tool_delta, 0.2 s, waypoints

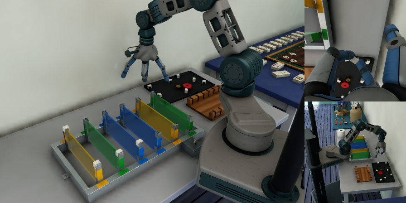R -19 577 1110, -3 100 0, 9 0 100, 12, tips 0 -15 156, 98 0 156, 0 16 157, -98 0 155. Base. Camera 692, 1 54 84, 100 -2 0

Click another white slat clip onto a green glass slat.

R524455483500497512488t500519489i500500500m500469479r501500500 B500500500
